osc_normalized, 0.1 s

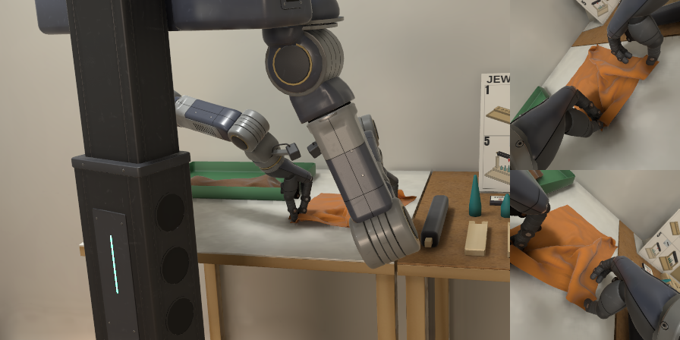R 419 -121 795, 0 0 -100, 97 24 0, 40, tips 15 19 124, 24 74 125, 6 75 125, -10 40 66, -21 39 59. L 374 36 796, 0 0 -100, -99 17 0, 0, tips 15 -36 126, 24 -48 125, 8 -49 126, -10 -40 62, -21 -39 56. Base. Camera -875 -887 1281, 75 62 -24, 63 -78 -7

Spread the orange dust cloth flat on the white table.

[-0.003, 0.002, 0.000, 0.000, 0.000, 0.000, 0.16, 0.006, 0.021, 0.000, 0.000, -0.007, 0.000, 0.000, -0.010, -0.001, 0.000, 0.000, 0.000, 0.000, 0.000, 0.000, 0.000, 0.000, 0.000, 0.000, 0.000, 0.000, 0.99, 0.000, 0.000, 0.000, 0.000, 0.000, 0.000, 0.000, 0.000, 0.000, 0.000, 0.000, 0.000, -0.003, 0.003, -0.006, 0.000, 0.000, 0.000]
